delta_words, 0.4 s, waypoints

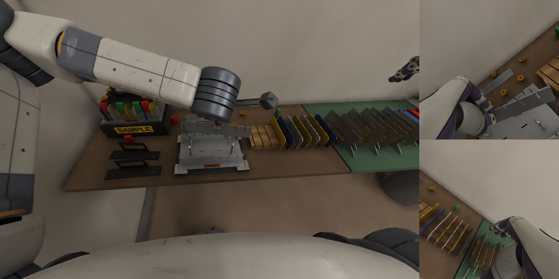R 477 178 284, 0 100 0, -6 0 100, 96, tips 15 -12 123, 21 106 124, 4 106 125, -13 107 122, -28 104 102. L 23 320 314, 1 100 8, 2 8 -100, 0, tips 15 -40 124, 17 -51 126, 7 -45 63, -10 -42 56, -22 -42 51. Base. Head -4 52. Camera 477, 0 78 62, 100 0 0

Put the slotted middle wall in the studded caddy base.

R right 0 L left 19 down 69 near 6 tipnear 1 ccw 9 open 1t501488496i502512495m500501500r500500500l501501501
